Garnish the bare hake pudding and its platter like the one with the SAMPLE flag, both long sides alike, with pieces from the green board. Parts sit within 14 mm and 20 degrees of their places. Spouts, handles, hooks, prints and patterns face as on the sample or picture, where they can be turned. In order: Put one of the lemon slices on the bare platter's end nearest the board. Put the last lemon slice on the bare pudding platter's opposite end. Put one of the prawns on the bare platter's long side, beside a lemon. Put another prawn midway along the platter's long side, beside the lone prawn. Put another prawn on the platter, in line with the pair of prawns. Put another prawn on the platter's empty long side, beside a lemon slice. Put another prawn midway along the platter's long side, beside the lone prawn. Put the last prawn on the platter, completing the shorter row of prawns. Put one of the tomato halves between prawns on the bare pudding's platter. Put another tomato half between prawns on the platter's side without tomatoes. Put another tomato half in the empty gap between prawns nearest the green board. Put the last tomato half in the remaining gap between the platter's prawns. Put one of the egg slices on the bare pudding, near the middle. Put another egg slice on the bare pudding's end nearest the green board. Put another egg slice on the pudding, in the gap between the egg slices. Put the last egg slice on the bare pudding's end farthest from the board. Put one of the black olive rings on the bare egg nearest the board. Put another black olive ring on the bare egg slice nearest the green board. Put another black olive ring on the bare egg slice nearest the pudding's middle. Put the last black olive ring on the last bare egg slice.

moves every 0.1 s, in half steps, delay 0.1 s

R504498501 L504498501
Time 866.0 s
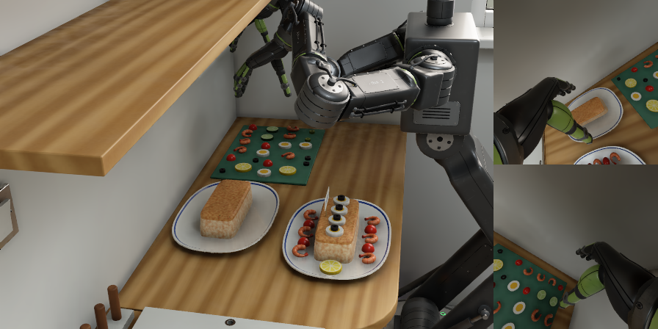C525 R500633740499600500403499522096t515488623i521606624m504606625r487607622l472604602e551643700 L508633639500600500597500477096t515512623i521394624m504394625r487393622l472396602e537611561

Rm500498500
Ri498500500m500481499r500489501l500498501
Ri496500500m500456485r500458494l502476507
Ri495500500m502444462r502436467l506446496
Rm502457456r503448447l507438468
Ri498500500m502481467r502476454l504461454
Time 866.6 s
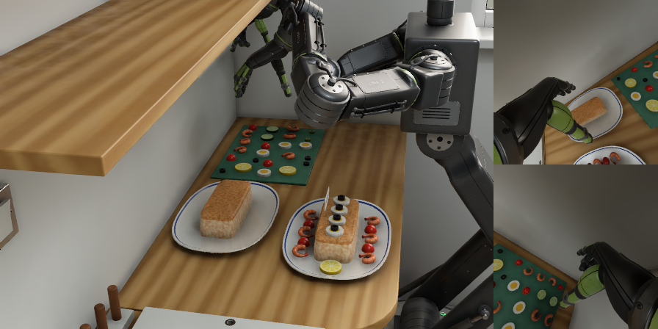C525 R500633740499600500403499522076t515488623i517605624m505554601r488552605l476565606e551643700 L509633639500600500597500477096t515512623i521394624m504394625r487393622l472396602e537611561

Rr501496475l502487462
Rm500499493l500501484
Rm500500496r500500498l501500495
R504508501r500500498
R506526502l500500498e509526505
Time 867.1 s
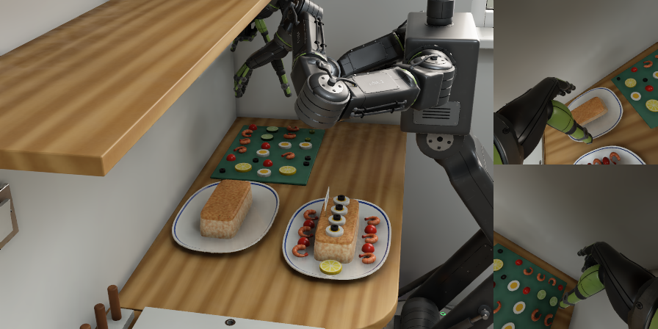C525 R500633740499600500403499522072t515488623i516605624m506544575r490540568l479539561e551643700 L509633639500600500597500477096t515512623i521394624m504394625r487393622l472396602e537611561

R508548501e516550515
R508566501l500500499e526570521
R510574502e534576522
R511574500e538572523
R509564499e536562525
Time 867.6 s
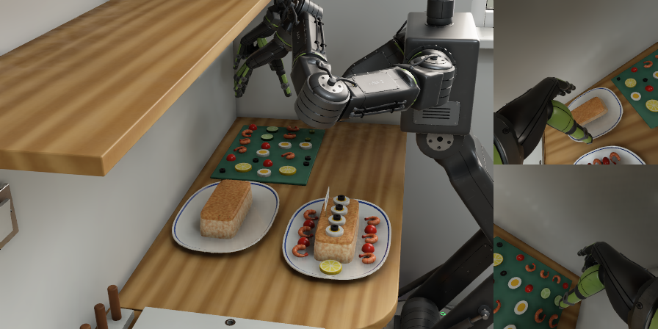C525 R502648740499600501403499522072t515488623i516605624m506544575r490540566l478539560e557657704 L508633639500600500597500477096t515512623i521394624m504394625r487393622l472396602e537611561

R509548499e529546524
R506526500e517526517
Re505508508
hold
R502498501
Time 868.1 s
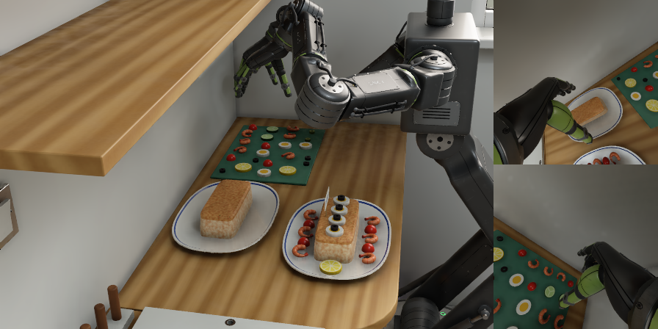C525 R502657739499600500403499522072t515488623i516605624m506544575r490540566l478539560e563668708 L509633639500600500597500477096t515512623i521394624m504394625r487393622l472396602e537611561

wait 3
R505496504
hold
hold
Rt500501500i500499500
R499492502507498503500t500512501i499489501e502506516
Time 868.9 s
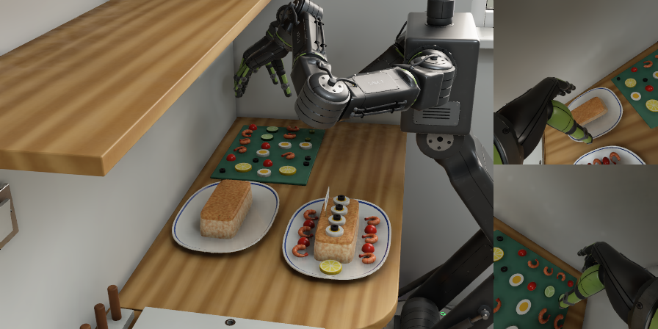C525 R503657739499600500403499522072t515488623i516605624m506544575r490540566l478539560e563668708 L509633639500600500597500477096t515512623i521394624m504394625r487393622l472396602e537611561

R497484501515496506500e507510526
R496476499524494509500t500515501i500485501e509512527
R494468498532490512500i500492501e509510527
R493466495534490513500t500513501i501486501m500500498r500501499l501500499e509510527
R493466491534490513500t500505500i500496500m500500499r500501500l501500500e506508528
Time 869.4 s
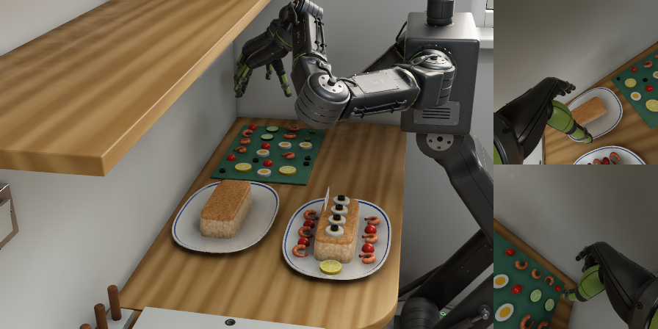C525 R501652740491597521402488515046t515505625i515589626m506544575r490540566l478539560e565670714 L509633639500600500597500477096t515512623i521394624m504394625r487393622l472396602e537611561

R492466486533488515500t500513500i500489500m500500499r500500499l500500499e506508528
R491464484531488514500t502528495i502474495m500500497r500500497l500500498e507504533
R493462480531488514500t500498500i500502500m500500501r500500501l500500501e506500534
R492464477531488514500r500500501l500500501e504500527
R491466473531486514500m500500502e502502516
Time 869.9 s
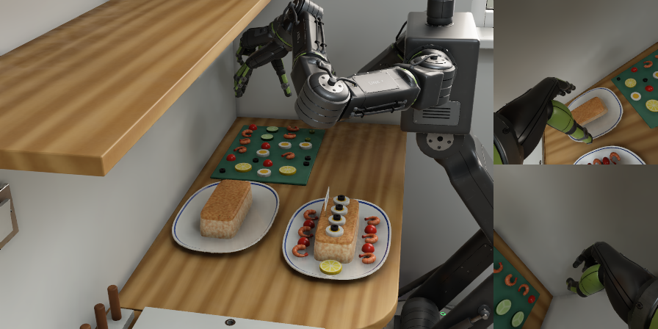C525 R497642736477585548404474499021t516522624i516573625m506544573r490540565l479539559e567672722 L509633639500600500597500477096t515512623i521394624m504394625r487393622l472396602e537611561

R490464470531486514500e502502505
R491464469532486517500e502504494
R491464467532486517500e503504497
R490466464531486514500e501504496
R490464466531486514500e501502496
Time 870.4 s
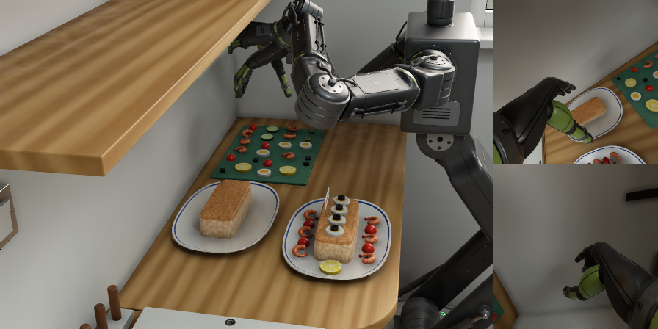C525 R493632728459563567409465478040t515509625i515584626m506544574r490540566l478539560e568673723 L509633638500600500597500477096t515512623i521394624m504394625r487393622l472396602e537611561

R491468469531486514500e503502503
R491468469531486514500e501500513
R490470470531488514500e501496520
R490472470533488515500e500496522
R490474470534488513500e500496522
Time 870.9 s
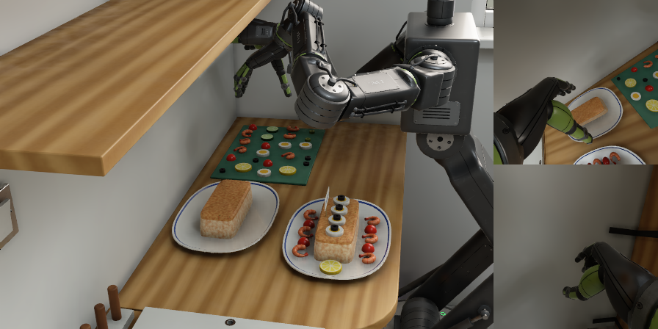C525 R489622719445535576418464456040t515509625i515584626m506544574r490540566l478539560e568672725 L509633639500600500597500477096t515512623i521394624m504394625r487393622l472396602e537611561

R490478470534488513500e500496522
R490482470534488513500e504496523
R490488470534488513500e505498526
R490490470532488512500e505498526
R489494472532488512500e506498528
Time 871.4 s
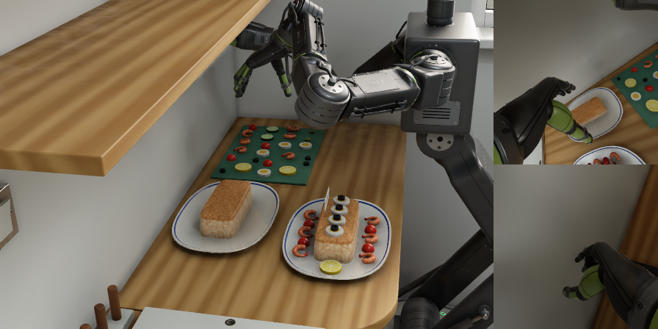C525 R485617710434503575427472438040t515509625i515584626m506544574r490540566l478539560e568671731 L509633639500600500597500477096t515512623i521394624m504394625r487393622l472396602e537611561

R489496474534488513500e508496529
R491500473534488513500e508496529
R491502473534490513500e506496528
R489504474534490513500
R490504477534490513500
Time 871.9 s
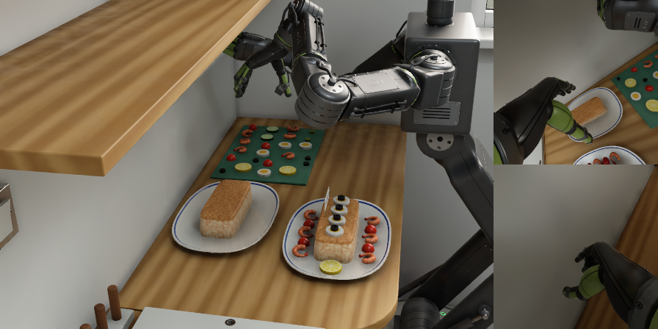C525 R481616702429473565436487424040t515509625i515584626m506544574r490540566l478539560e570670738 L509633639500600500597500477096t515512623i521394624m504394625r487393622l472396602e537611561

R490506477534490513500
R492506477534490513500
R492508477534490513500
R493510478534490513500e503486527
R493510480534490513500e501486526
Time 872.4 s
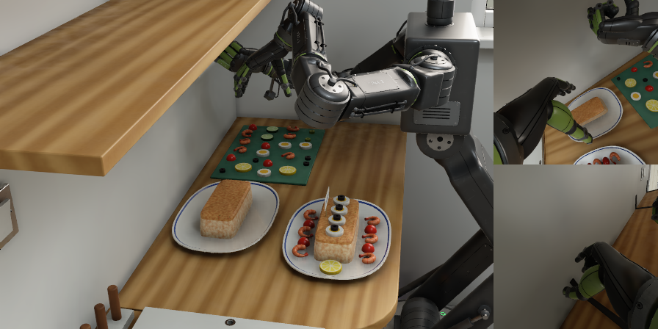C525 R478617694429447545444505418040t515509625i515584626m506544574r490540566l478539560e572669744 L509633639500600500597500477096t515512623i521394624m504394625r487393622l472396602e537611561

R495512481534490511500
R497516480534490511500
R499516480534490511500
R500518478534490511500
R500518478534492511500
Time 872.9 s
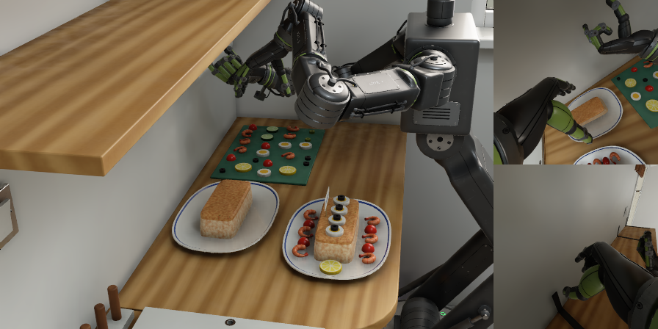C525 R476621687432429519449527418040t515509625i515584626m506544574r490540566l478539560e572666749 L509633639500600500597500477096t515512623i521394624m504394625r487393622l472396602e537611561

R499518480534492511500
R499518480534492511500
R499516480534492511500
R500512483529492509500
R502508488521496506500
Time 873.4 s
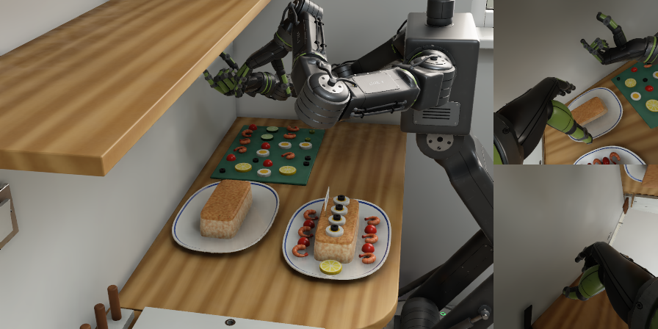C525 R475626680440421490451547427040t515509625i515584626m506544574r490540566l478539560e573665752 L509633639500600500597500477096t515512623i521394624m504394625r487393622l472396602e537611561

R502504494512498502500
R503500499
hold
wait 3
R504494501
hold
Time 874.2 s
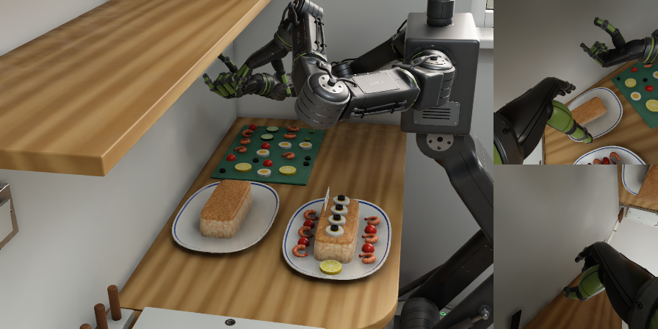C525 R475627678441421483451552430040t515509625i515584626m506544574r490540566l478539560e572664753 L509633639500600500597500477096t515512623i521394624m504394625r487393622l472396602e537611561

hold
hold
R501502496507498503500
R502508490517496507500
R501512486527494508500
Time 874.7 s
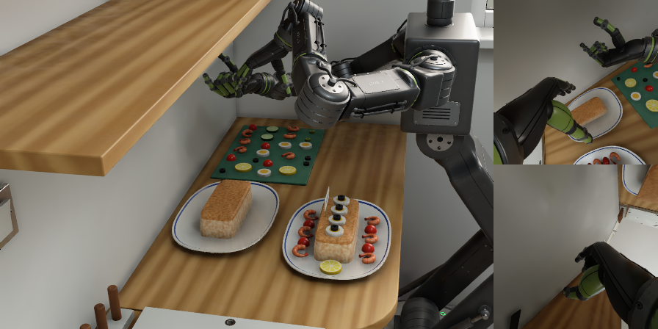C525 R475627678442421481451553431040t515509625i515584626m506544574r490540566l478539560e572663753 L509633639500600500597500477096t515512623i521394624m504394625r487393622l472396602e537611561

R501514481532492510500
R502516479536492512500
R502520479536492512500
R502514479536490512500
R504516480534490511500
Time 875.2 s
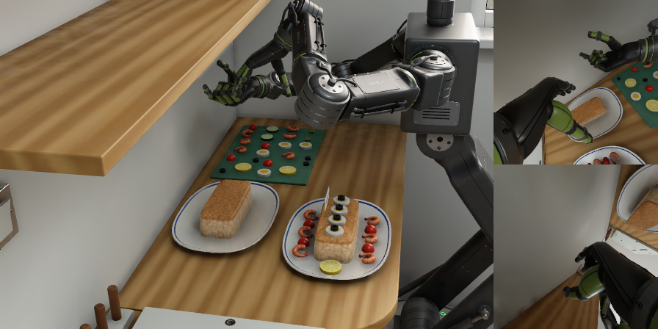C525 R475632672451426454450567445040t515509625i515584626m506544574r490540566l478539560e572665751 L509633639500600500597500477096t515512623i521394624m504394625r487393622l472396602e537611561

R503514482534490511500
R503516482534490511500
R505514482534490513500
R507514483534490513500
R508512486536488512500
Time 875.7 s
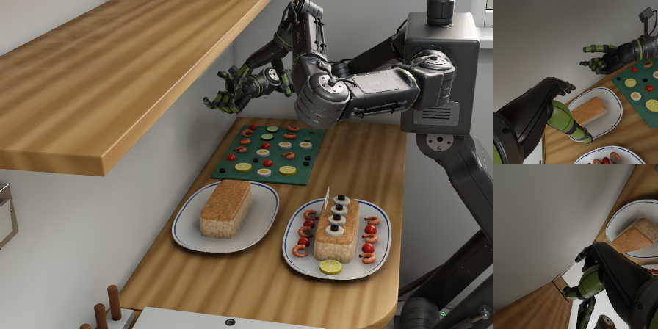C525 R476638665463441428446576464040t515509625i515584626m506544574r490540566l478539560e569662750 L509633639500600500597500477096t515512623i521394624m504394625r487393622l472396602e537611561

R506514490536488512500
R505514491534488511500
R507514494534488511500
R505512498535490509500
R506510502535490509500
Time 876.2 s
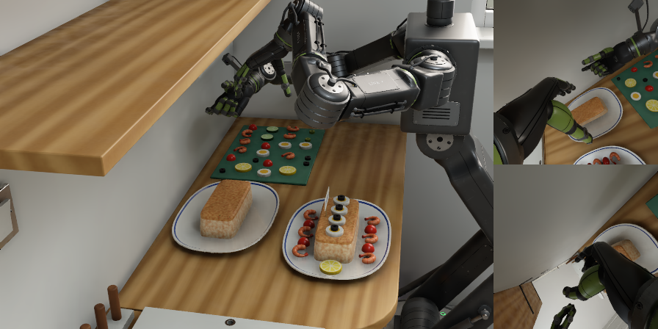C525 R477643661477465409441579484040t515509625i515584626m506544574r490540566l478539560e565655751 L509633639500600500597500477096t515512623i521394624m504394625r487393622l472396602e537611561

R504510506537490510500
R503510508537490510500
R505508510536490507500
R505510510536490507500
R505508510536490507500
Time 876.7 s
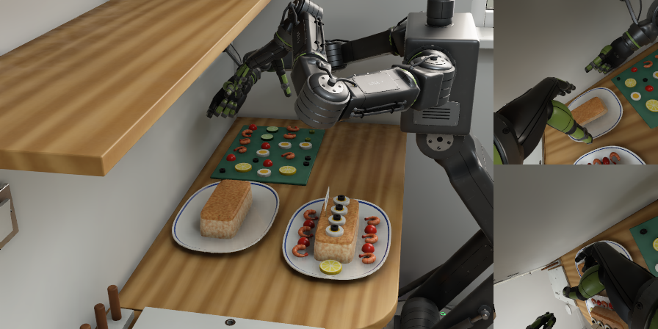C525 R478648662488496401435576505040t515509625i515584626m506544574r490540566l478539560e562646753 L509633639500600500597500477096t515512623i521394624m504394625r487393622l472396602e537611561

R505508510536488507500e486456499
R504506512536488507500
R506506513536488507500
R506506513535488509500
R507506516535486509500
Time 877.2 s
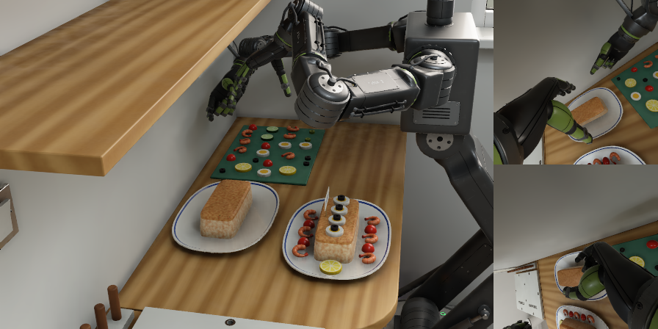C525 R479652665497529404429567522040t515509625i515584626m506544574r490540566l478539560e558635753 L509633639500600500597500477096t515512623i521394624m504394625r487393622l472396602e537611561

R506504517534486511500
R508504518532484512500
R510504519532482512500
R510504519532480512500
R510502519529480513500
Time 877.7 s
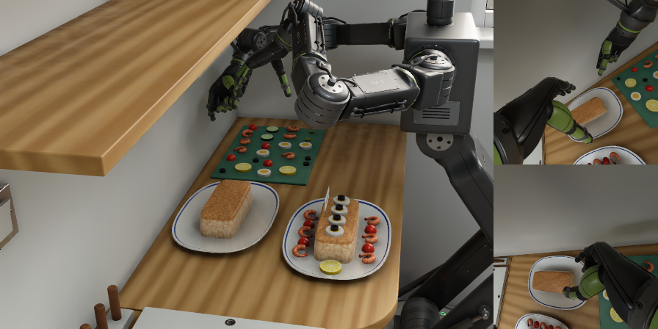C525 R480655670505557418419550530040t515509625i515584626m506544574r490540566l478539560e556628752 L509633639500600500597500477096t515512623i521394624m504394625r487393622l472396602e537611561

R510504519529480513500
R509504521529478513500
R511504521527478513500
R511504521527478513500
R511502521529478513500
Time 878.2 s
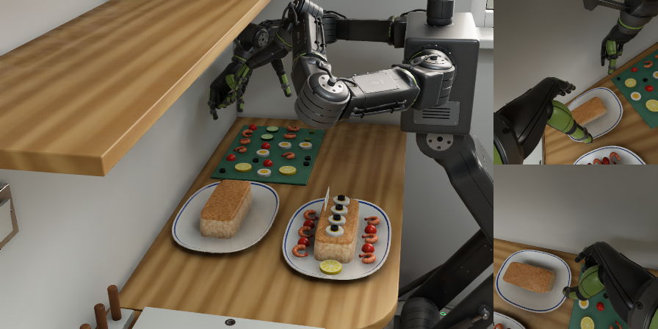C525 R483658676511578439409532525040t515509625i515584626m506544574r490540566l478539560e556623752 L509633639500600500597500477096t515512623i521394624m504394625r487393622l472396602e537611561

R512504520529478513500e499476502
R512504520527478515500
R511506521527478515500
R511506521527478513500
R512504520527478513500
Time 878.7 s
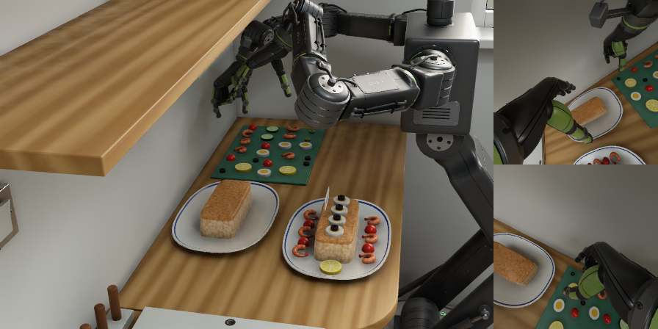C525 R485660682510593464402515512040t515509625i515584626m506544574r490540566l478539560e557618754 L509633639500600500597500477096t515512623i521394624m504394625r487393622l472396602e537611561

R514504520529478513500
R514506520529478513500
R512508520527478513500
R511504517522482511500
R509502514516488508500
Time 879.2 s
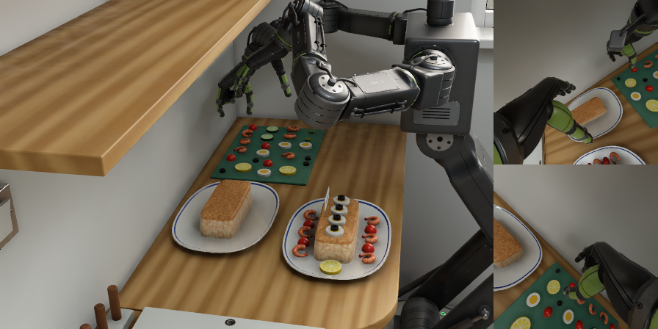C525 R487663688503600492400503493040t515509625i515584626m506544574r490540566l478539560e558615755 L509633639500600500597500477096t515512623i521394624m504394625r487393622l472396602e537611561

R505500508509494505500
hold
hold
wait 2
R504500500
hold
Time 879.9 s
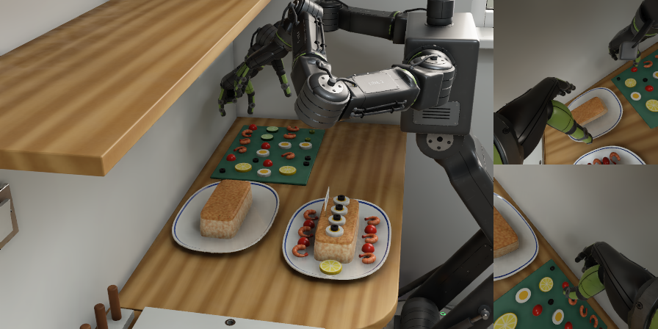C525 R488663690499600500401499488040t515509625i515584626m506544574r490540566l478539560e558614756 L508633639500600500597500477096t515512623i521394624m504394625r487393622l472396602e537611561

R502500501
hold
hold
hold
B500501503
B500506510
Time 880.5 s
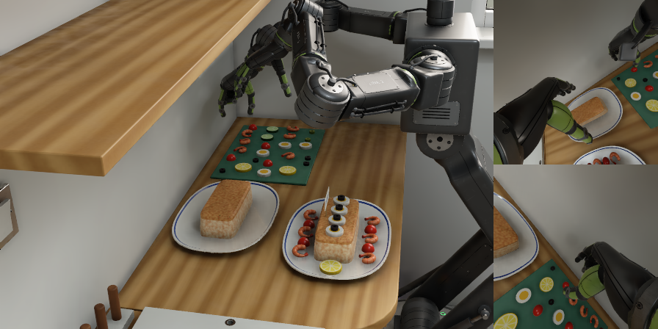C525 R488664690499600500401499488040t515509625i515584626m506544574r490540566l478539560e558615756 L509633639500600500597500477096t515512623i521394624m504394625r487393622l472396602e537611561

B500512521
B500518533
B500524544
B499529554
B499534562
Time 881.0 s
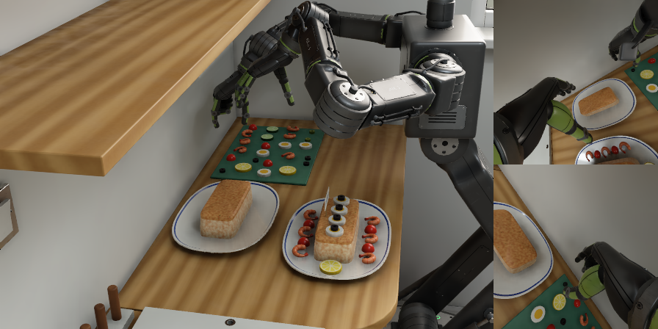C525 R484664666499600499403499476040t515509625i515584626m506544574r490540566l478539560e548615742 L510633617500600500599500489096t515512623i521394624m504394625r487393622l472396602e545611546

B499537568
B498540573
B498542576
B498542578
B498542578
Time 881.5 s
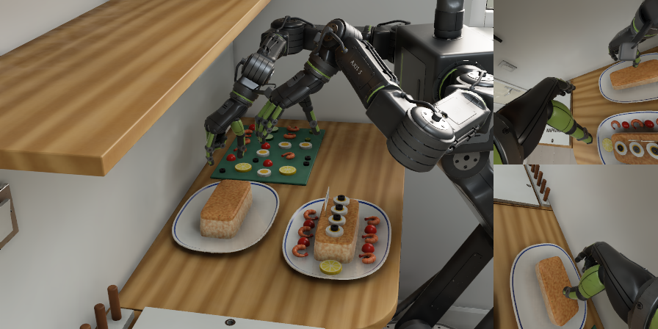C525 R484664608500600499413499451040t515509625i515584626m506544574r490540566l478539560e526614700 L522633567500600500599500516096t515512623i521394624m504394625r487393622l472396602e574611509

B497541577
B498540572
B499537567
B499533560
B499528552
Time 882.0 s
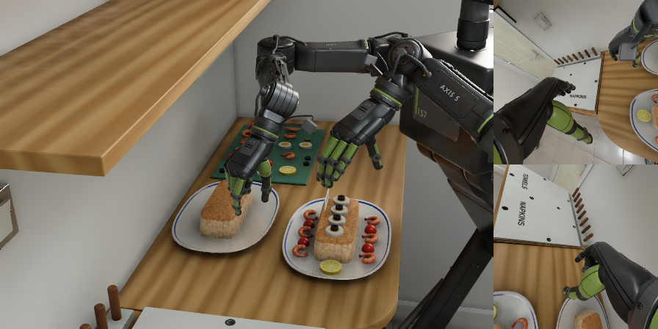C525 R501663550500600500429499429040t515509625i515584626m506544574r490540566l478539560e516614650 L549633522500600501591500542096t515512623i521394624m504394625r487393622l472396602e615611480

B499523543
B500517533
B500511521
B500505509
hold
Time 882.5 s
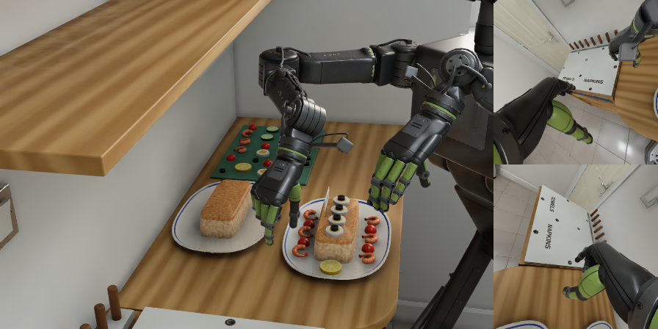C525 R514663526500600499439499421040t515509625i515584626m506544574r490540566l478539560e517615623 L565633504500600501585500553096t515512623i521394624m504394625r487393622l472396602e639611470

hold
hold
hold
hold
L502498501
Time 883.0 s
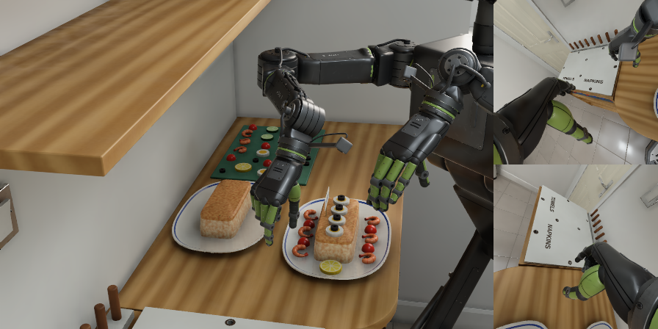C525 R514664526500600499439499421040t515509625i515584626m506544574r490540566l478539560e517615623 L565633504500600500585500553096t515512623i521394624m504394625r487393622l472396602e640611469

hold
hold
R502498522
R502498544
R504496568499500497500
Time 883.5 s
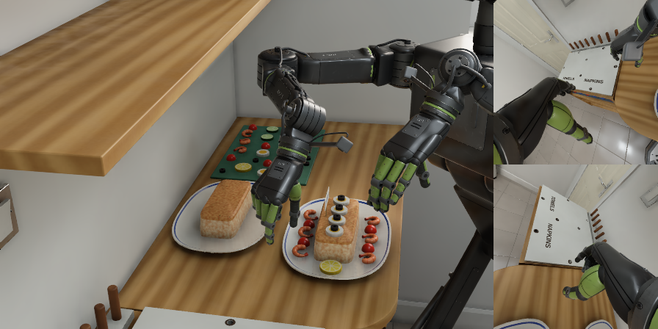C525 R514664529500600499439499421040t515509625i515584626m506544574r490540566l478539560e517615624 L565633504500600501585500553096t515512623i521394624m504394625r487393622l472396602e640611469

R505496586499502497500
R506498601499502497500
R505498609499502497500e500498610
R505498614497502497500
R505498614
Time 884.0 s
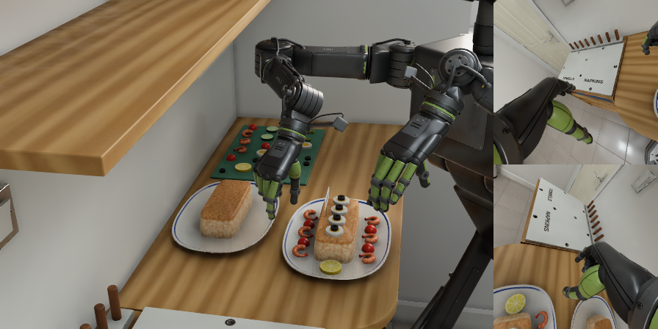C525 R516663554501600497437499422040t515509625i515584626m506544574r490540566l478539560e515615647 L565633504500600501585500553096t515512623i521394624m504394625r487393622l472396602e640611469

R505498614500500496500
R506498612500500496500
R506498612499502497500
R508498612499502497500
R508498612500502496500
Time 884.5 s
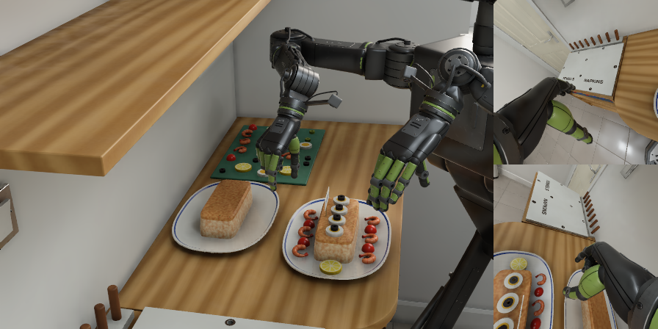C525 R517664584504600495436499423040t515509625i515584626m506544574r490540566l478539560e525617679 L565633504500600501585500553096t515512623i521394624m504394625r487393622l472396602e640611469

R507496610
R506496612499502497500
R506498612
R508498612499500497500
R506498612500500496500e622510562
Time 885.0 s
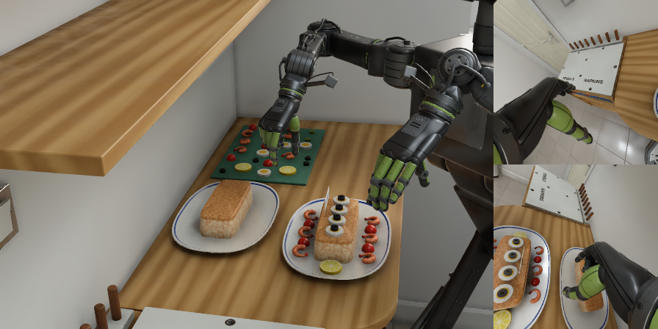C525 R519663614506600494435499424040t515509625i515584626m506544574r490540566l478539560e551619707 L565633505500600500585500553096t515512623i521394624m504394625r487393622l472396602e640612469

R506498612500502496500e619512548
R507500610499502497500e619516537
R507506610499502497500e612516526
R507514610499500497500e601514516
R507526608499500497500e586514505
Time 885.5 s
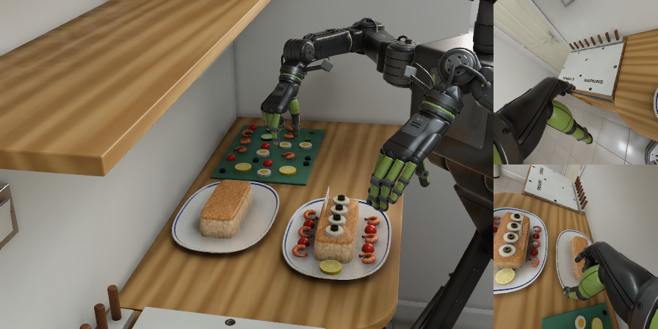C525 R521665644509599491434499425040t515509625i515584626m506544574r490540566l478539560e584623719 L565633505500600500585500553096t515512623i521394624m504394625r487393622l472396602e640611469

R507536604499500497500e573518500
R505550597499502497500
R504562589
R506572579501500498500
R506580569499500497500e517522496
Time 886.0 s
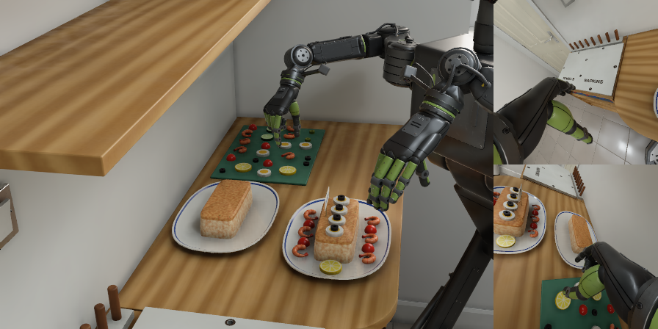C525 R523678671511599489433499426040t515509625i515584626m506544574r490540566l478539560e602627719 L565633505500600500585500553096t515512623i521394624m504394625r487393622l472396602e640611469

R503580553e510530495
R502572539501502498500
R503556527
R502538516
R502518507500500500500
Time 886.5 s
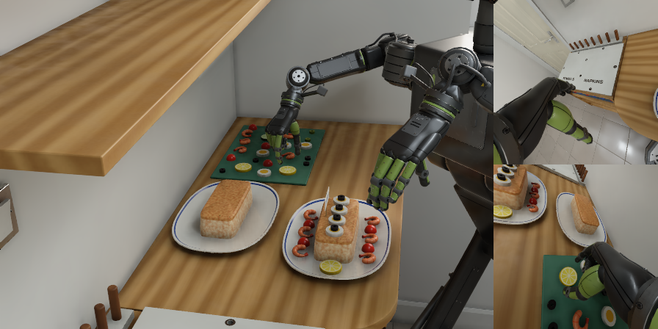C525 R524697683512598488432500427040t515509625i515584626m506544574r490540566l478539560e604633718 L565633505500600500585500553096t515512623i521394624m504394625r487393622l472396602e640611469

hold
hold
hold
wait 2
R500496496
hold
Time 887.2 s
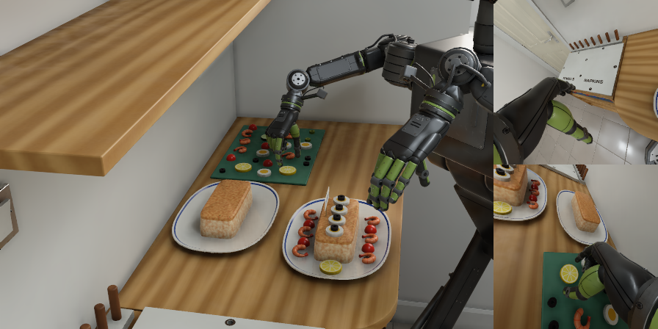C525 R524699683513598488432500427040t515509625i515584626m506544574r490540566l478539560e604634717 L565633505500600500585500553096t515512623i521394624m504394625r487393622l472396602e640611469

hold
R501498498
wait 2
R497502497
R496504494
R494504493
R492504493
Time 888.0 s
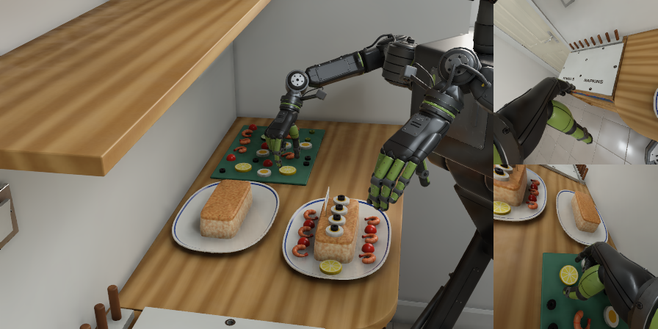C525 R523699682513598488432500427040t515509625i515584626m506544574r490540566l478539560e603634718 L565633505500600500585500553096t515512623i521394624m504394625r487393622l472396602e640611469

R491506495
R495508496
R501508498
R503508499
R501508498
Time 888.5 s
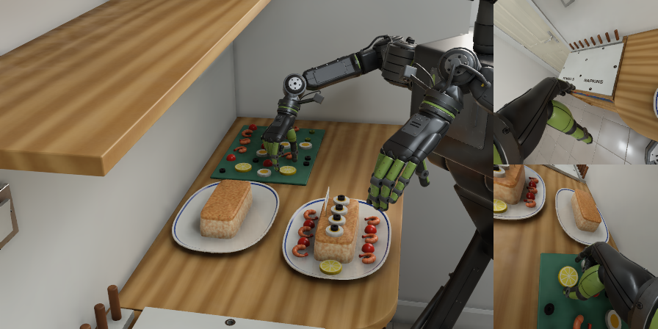C525 R522702681513598488432500426040t515509625i515584626m506544574r490540566l478539560e601635718 L565633505500600500585500553096t515512623i521394624m504394625r487393622l472396602e640611469

R501510498
R501510498
R501508498
R503508499
R503510499
